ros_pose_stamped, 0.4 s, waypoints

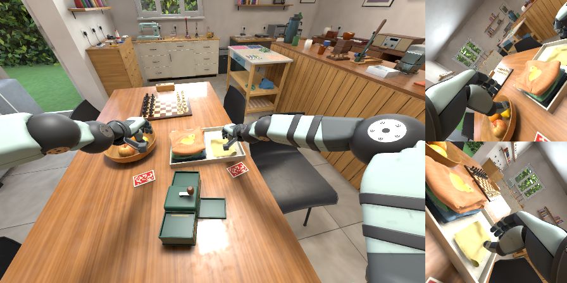R 649 -62 886, 25 10 -96, 89 37 27, 21, tips 13 23 104, 18 56 105, 3 57 106, -11 56 102. L 539 226 1000, 36 -5 -93, -93 7 -37, 29, tips 13 -19 104, 18 -60 106, 3 -60 105, -11 -60 102. Base. Head 0 42. Camera 138 1 1340, 74 0 -67, 0 -100 0
right_pose: {position: {x: 0.6494, y: -0.0619, z: 0.8864}, orientation: {x: 0.551, y: 0.823, z: 0.111, w: 0.078}}
right_gripper: {position: 0.0212}
right_thumb: {thumb_x: 0.0128, thumb_y: 0.0226, thumb_z: 0.1044}
right_index: {index_x: 0.0177, index_y: 0.0563, index_z: 0.1054}
right_middle: {middle_x: 0.0032, middle_y: 0.0565, middle_z: 0.1056}
right_ring: {ring_x: -0.0106, ring_y: 0.0564, ring_z: 0.1023}
left_pose: {position: {x: 0.5391, y: 0.2262, z: 0.9999}, orientation: {x: -0.667, y: 0.721, z: -0.146, w: 0.118}}
left_gripper: {position: 0.0288}
left_thumb: {thumb_x: 0.0126, thumb_y: -0.0186, thumb_z: 0.1044}
left_index: {index_x: 0.0176, index_y: -0.0602, index_z: 0.1055}
left_middle: {middle_x: 0.0033, middle_y: -0.0598, middle_z: 0.1049}
left_ring: {ring_x: -0.0107, ring_y: -0.0603, ring_z: 0.1023}
base: {forward: 0.0000, left: 0.0000, turn_left: 0.000}
head: {pan: 0.001, tilt: 0.733}

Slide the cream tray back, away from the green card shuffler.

right_pose: {position: {x: 0.6342, y: -0.0445, z: 0.8818}, orientation: {x: 0.576, y: 0.809, z: 0.092, w: 0.069}}
right_gripper: {position: 0.0215}
right_thumb: {thumb_x: 0.0130, thumb_y: 0.0223, thumb_z: 0.1045}
right_index: {index_x: 0.0178, index_y: 0.0566, index_z: 0.1057}
right_middle: {middle_x: 0.0032, middle_y: 0.0564, middle_z: 0.1057}
left_pose: {position: {x: 0.5098, y: 0.2640, z: 0.9996}, orientation: {x: -0.670, y: 0.723, z: -0.125, w: 0.112}}
left_thumb: {thumb_x: 0.0125, thumb_y: -0.0184, thumb_z: 0.1044}
left_index: {index_x: 0.0175, index_y: -0.0609, index_z: 0.1051}
left_ring: {ring_x: -0.0106, ring_y: -0.0604, ring_z: 0.1023}
base: {forward: -0.0001, left: 0.0000, turn_left: 0.000}
head: {pan: 0.001, tilt: 0.734}
